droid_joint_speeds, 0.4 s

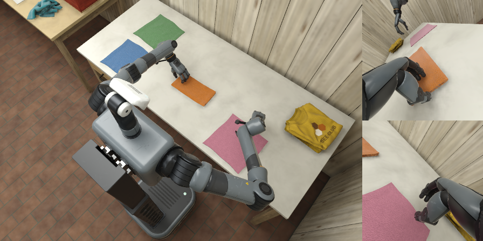R joints 32 67 -61 106 35 -39 49, 584 -246 911, 1 1 -100, 97 26 1, 38, tips 16 20 123, 26 74 124, 6 74 125, -15 74 121. L joints 43 33 -26 37 90 -81 -101, 593 296 826, 0 -10 -99, -1 99 -10, 43, tips 17 -17 123, 26 -76 125, 6 -77 125, -15 -77 121. Torso joints 762. Base. Camera -95 -410 2230, 30 32 -90, 66 -75 -4

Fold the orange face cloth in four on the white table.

[0.00, 0.00, 0.00, 0.00, 0.00, 0.00, 0.00, 0.61, 0.000, 0.000, 0.000, 0.000, 0.000, 0.000, 0.000, 0.000, 0.000, 0.000, 0.000, 0.000, 0.04, -0.03, 0.00, -0.09, 0.00, 0.01, -0.05, 0.54, 0.000, 0.000, 0.000, 0.000, 0.000, 0.000, 0.000, 0.000, 0.000, 0.000, 0.000, 0.000, 0.000, 0.000, 0.000, 0.000]
